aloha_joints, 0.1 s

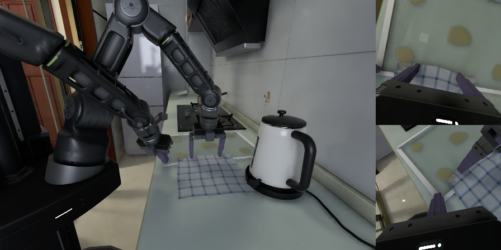R joints -67 61 8 93 19 21 123, 144 408 823, -19 50 -85, 93 36 0, 0. L joints 5 9 -49 120 -31 40 108, 239 551 822, -18 17 -97, 68 74 0, 110. Torso joints 500. Camera 613 14 1166, -63 71 -31, 75 66 -1
[0.086, 0.162, -0.857, 2.098, -0.536, 0.703, 1.889, 1.00, -1.165, 1.066, 0.144, 1.631, 0.334, 0.362, 2.151, 0.00, 0.500]

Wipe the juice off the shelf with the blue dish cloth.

[0.128, 0.199, -0.841, 2.052, -0.519, 0.682, 1.765, 1.00, -1.167, 1.080, 0.142, 1.624, 0.333, 0.359, 2.151, 0.00, 0.500]
